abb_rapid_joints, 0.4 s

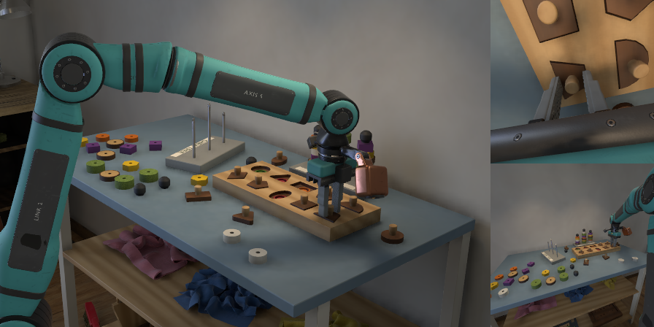R joints 6 11 96 0 73 63, 752 -76 873, 0 1 -100, 94 35 0, 30. Camera 119 -1398 1512, 29 89 -34, 95 -31 1
MoveAbsJ [6.3,10.7,96.1,0.3,73.1,63.2], vmax, fine, tool0;
g_MoveTo 29.5;

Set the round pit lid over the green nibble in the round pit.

MoveAbsJ [6.7,11.0,92.8,0.1,76.3,59.8], vmax, fine, tool0;
g_MoveTo 30.0;
